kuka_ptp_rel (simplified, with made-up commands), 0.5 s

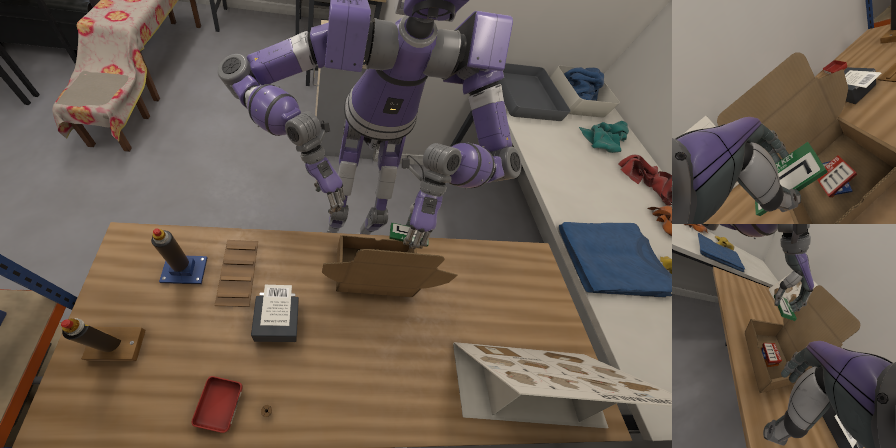R joints 30 69 -25 134 64 -59 5, 362 -193 194, 0 0 -100, 71 71 0, 68, tips 15 5 124, 21 88 125, 4 88 125, -12 88 122. L joints 65 27 -55 117 27 -94 53, 477 39 214, 0 0 -100, -99 15 0, 45, tips 15 -15 124, 21 -75 125, 4 -76 125, -12 -76 122. Torso joints 494. Base. Camera 924 -243 937, -53 9 -84, -3 99 12

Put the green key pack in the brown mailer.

R: PTP_REL {A1 0.00, A2 -0.04, A3 -0.03, A4 0.05, A5 -0.08, A6 -0.05, A7 0.06}
R: GRIP(67.5)
L: PTP_REL {A1 -3.61, A2 -10.66, A3 -7.01, A4 -17.39, A5 -12.57, A6 7.80, A7 7.68}
L: GRIP(30.7)
